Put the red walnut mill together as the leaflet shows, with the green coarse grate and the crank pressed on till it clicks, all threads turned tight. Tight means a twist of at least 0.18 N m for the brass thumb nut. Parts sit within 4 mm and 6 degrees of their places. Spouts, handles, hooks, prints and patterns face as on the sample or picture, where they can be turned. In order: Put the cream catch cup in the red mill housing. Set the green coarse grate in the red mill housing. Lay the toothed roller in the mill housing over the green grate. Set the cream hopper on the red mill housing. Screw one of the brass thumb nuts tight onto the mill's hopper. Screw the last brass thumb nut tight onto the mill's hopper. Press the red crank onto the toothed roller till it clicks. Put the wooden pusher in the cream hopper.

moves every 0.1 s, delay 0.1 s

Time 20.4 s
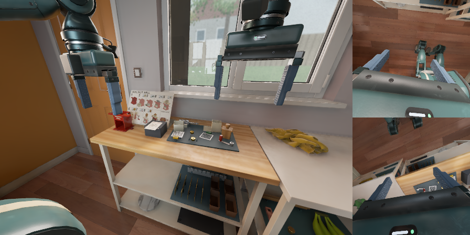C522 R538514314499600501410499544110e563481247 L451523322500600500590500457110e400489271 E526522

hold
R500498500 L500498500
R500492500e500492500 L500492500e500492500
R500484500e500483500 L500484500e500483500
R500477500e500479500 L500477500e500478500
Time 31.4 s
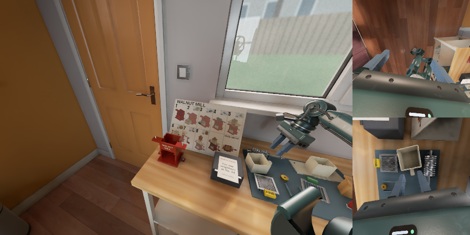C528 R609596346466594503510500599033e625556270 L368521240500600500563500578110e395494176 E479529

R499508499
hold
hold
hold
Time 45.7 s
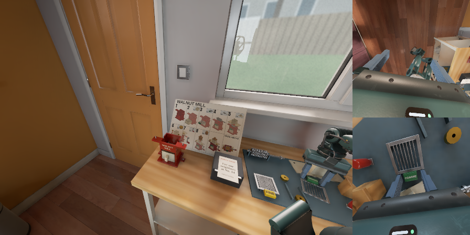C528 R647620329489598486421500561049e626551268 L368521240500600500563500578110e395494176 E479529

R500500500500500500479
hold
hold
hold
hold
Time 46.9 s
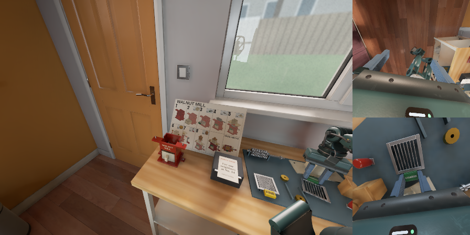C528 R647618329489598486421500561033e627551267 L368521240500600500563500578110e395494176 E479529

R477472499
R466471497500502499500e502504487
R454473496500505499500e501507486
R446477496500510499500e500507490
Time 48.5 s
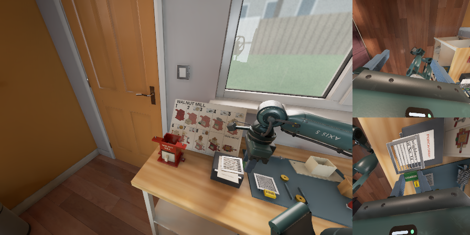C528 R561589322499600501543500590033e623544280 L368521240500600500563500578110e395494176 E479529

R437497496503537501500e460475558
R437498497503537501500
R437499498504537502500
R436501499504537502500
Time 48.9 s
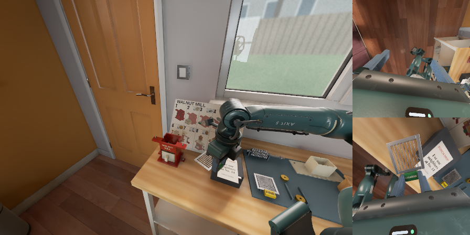C528 R534588321502600506584495554033e607534305 L368521240500600500563500578110e395494176 E479529

R438503502505538502500
R439505505505537503500e433487531
R443509510505535504500e437492522
R450513515505532503500
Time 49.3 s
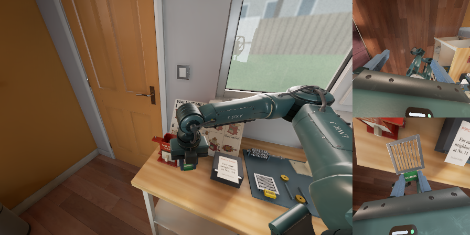C528 R510588321505599511600494508033e579527323 L368521240500600500563500578110e395494176 E479529

R461514518504525503500
R471513519503517502500
R482510515502509501500
R491506510
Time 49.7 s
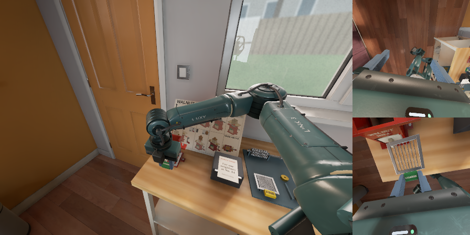C528 R489594329507599515593499464033e559528328 L368521240500600500563500578110e395494176 E479529

R497502505
hold
R500500500
R500500500500501500500
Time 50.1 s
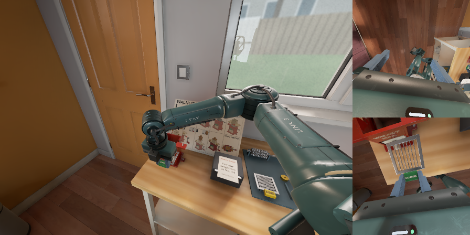C528 R487596331507598516592499461033e557529328 L368520240500600500563500578110e395494176 E479529

hold
hold
R495506501
R489513504500499500500
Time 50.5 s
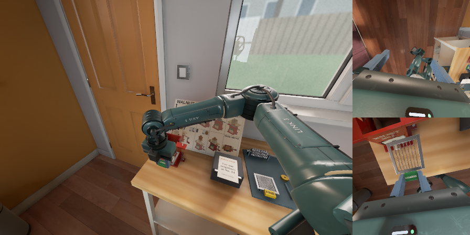C528 R487596332508598516592499460033e557529328 L368520240500600500563500578110e395494176 E479529

R486518508
R487518511
R493511512
R499504511
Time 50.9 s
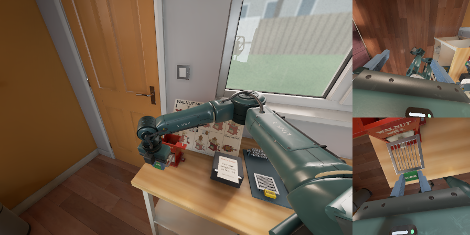C528 R482603335508598516592499461033e551533329 L368521240500600500563500578110e395494176 E479529

R502501509
R502500506
R501499503
R501499501
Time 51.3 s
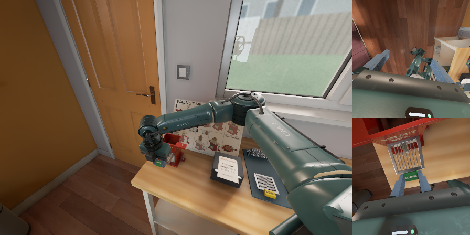C528 R482604339507598516592499461033e551534329 L368520240500600500563500578110e395494176 E479529

hold
R500500500
R500500501
R502500506
R506500514
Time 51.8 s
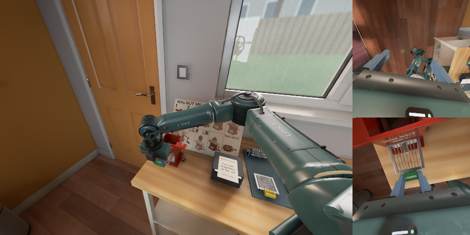C528 R482604339507598516592499461033e551534329 L368521240500600500563500578110e395494176 E479529

R509500522
R511500526
R510500525
R508500520500500500500
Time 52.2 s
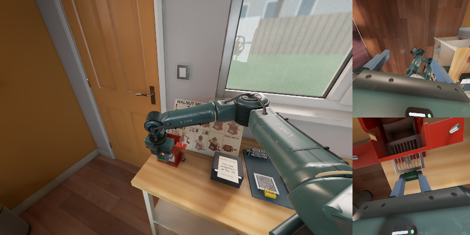C528 R486604347507598516592499461033e555535329 L368521240500600500563500578110e395494176 E479529

R506500514
R503500508
R501500504
hold
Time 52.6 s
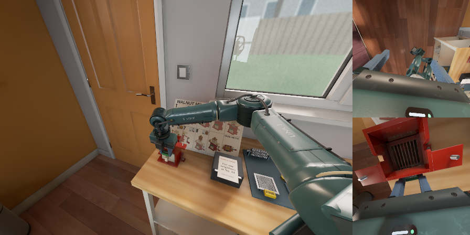C528 R488604354507599515592499461033e556536329 L368520240500600500563500578110e395494176 E479529

hold
R500500500500500500520
hold
hold
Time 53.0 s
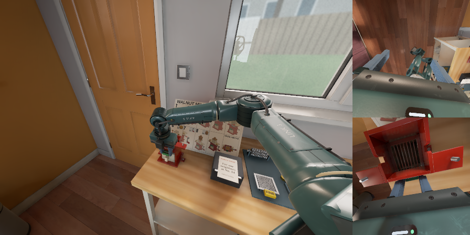C528 R488604354507599516592500461040e556536329 L368521240500600500563500578110e395494176 E479529

hold
R500500499
R499497495
R497494491
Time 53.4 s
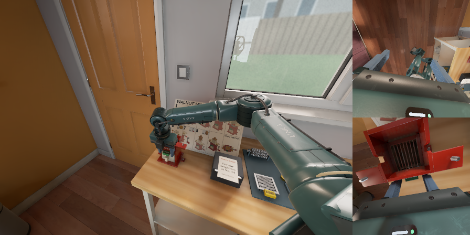C528 R488604354507599516592499461053e556536329 L368521240500600500563500578110e395494176 E479529

R496488485500499500500e499490499
R499483479500497500500
R511482478499494500500
R526484479498489500500
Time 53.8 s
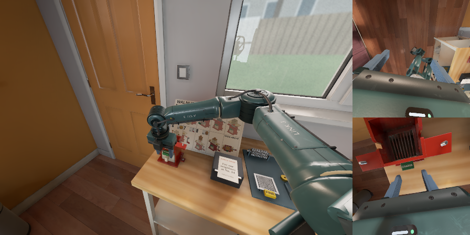C528 R488598347507599516593500464053e557532329 L368521240500600500563500578110e395494176 E479529

R543489484498484500500
R555494489498480500505
R561496494498478500500
R563497497498478499500
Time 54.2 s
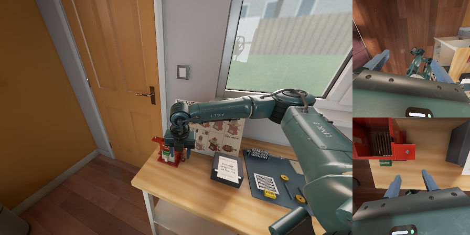C528 R507594340502599514599499489058e576531324 L368521240500600500563500578110e395494176 E479529

R564497501499478499500
R565497504499478500500e557511457
R564497506499478500500e550511454
R563498507499478499500
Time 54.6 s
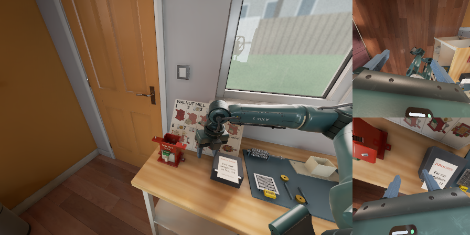C528 R535593341497599513597500522058e604535308 L368521240500600500563500578110e395494176 E479529

R563500510499478499500
R563500512500477500500
R563501514500477500500
R563502515500477500500
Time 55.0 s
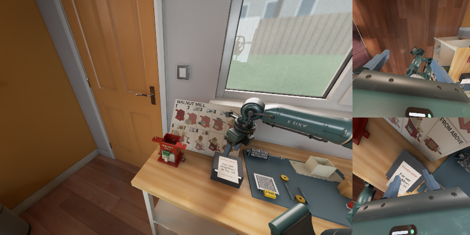C528 R563593345492599510584501554058e619542289 L368521240500600500563500578110e395494176 E479529

R561504517501477500500
R561506519501477500500
R560507521501477500500
R558509522501478500500
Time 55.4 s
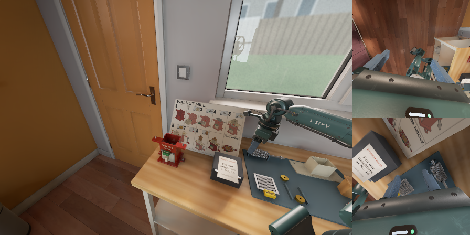C528 R590595352487599508562502578058e624545278 L368521240500600500563500578110e395494176 E479529

R549510521501480501500
R540509518502483501500
R528507514502488500500
R516504509501493499500
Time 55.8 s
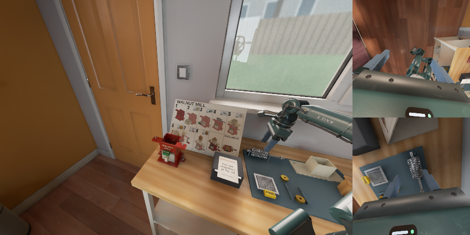C528 R610599360483598506539501592058e623544281 L368521240500600500563500578110e395494176 E479529

R507502504
R502501501500499500500
hold
hold
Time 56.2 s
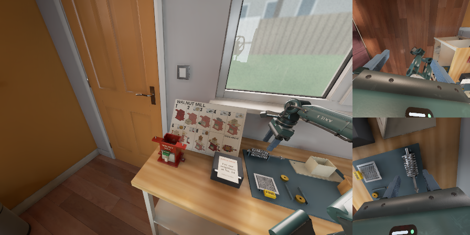C528 R613599362483598506535500594058e622544283 L368521240500600500563500578110e395494176 E479529

R499505500
R499511500500499500500
R499520500
R499526500500499500500
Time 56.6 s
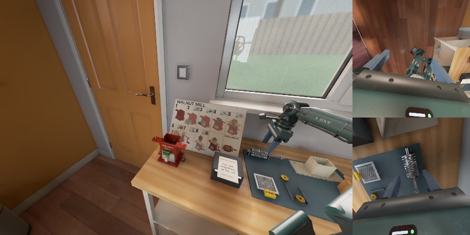C528 R613603362483598506534500594058e622544284 L368521240500600500563500578110e395494176 E479529

R499526500
R499521500
R500514500
R500508500
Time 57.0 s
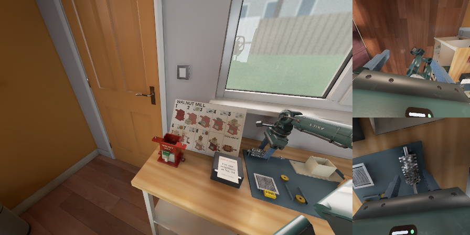C528 R613613362483598505533500594058e621544285 L368521240500600500563500578110e395494176 E479529

hold
hold
R500500500500500500471
hold
hold
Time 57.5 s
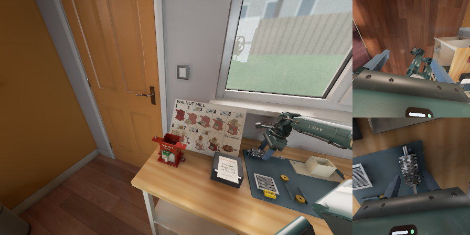C528 R613614362483598506533500594058e621544285 L368521240500600500563500578110e395494176 E479529

hold
hold
hold
hold
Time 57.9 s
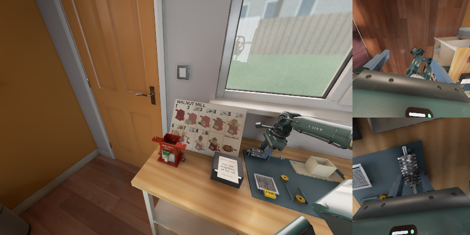C528 R613614362483598506533500594041e621544285 L368521240500600500563500578110e395494176 E479529

hold
R500495499
R499489498
R495475495
R490462491
R483451487501501500500
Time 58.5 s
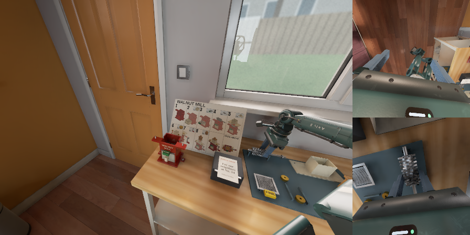C529 R612610361484599505533501594041e621544283 L368521240500600500563500578110e395494176 E479529

R477447484
R469446483
R462450484
R455454487500501500500
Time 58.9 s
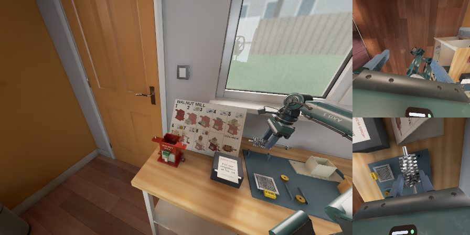C528 R602589354484599506534500594041e624544278 L368521240500600500563500578110e395494176 E479529

R450459490
R445466492500501501500
R441472494
R439478497
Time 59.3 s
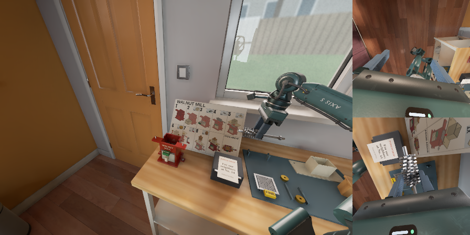C528 R581572349485599506535500594041e622542283 L368521240500600500563500578110e395494176 E479529

R437484500501500501500e480486532
R435490503e477482533
R435495505e472482535
R437501507500501501500e468488536
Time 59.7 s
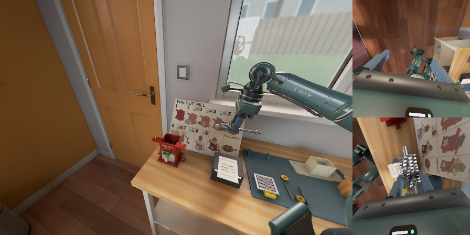C528 R554565349485599506536500593041e614536297 L368521240500600500563500578110e395494176 E479529

R437506510e463490536
R438510513e460493534
R439515515e456494532
R442519517
